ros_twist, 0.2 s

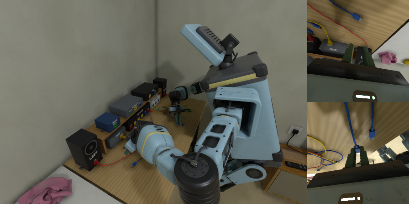R 339 -42 52, -33 37 -87, -75 -66 0, 13. L 460 410 138, 50 0 -87, 0 100 0, 28. Base. Camera 105 805 706, 41 -78 -48, -89 -46 -1

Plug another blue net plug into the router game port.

right_twist: {linear: {x: 0.123, y: -0.197, z: 0.036}, angular: {x: -0.01, y: -0.03, z: -1.20}}
right_gripper: {position: 0.000}
left_twist: {linear: {x: 0.000, y: 0.000, z: 0.000}, angular: {x: 0.00, y: 0.00, z: 0.00}}
left_gripper: {position: 0.028}
cmd_vel: {linear: {x: 0.000, y: 0.000}, angular: {z: 0.00}}
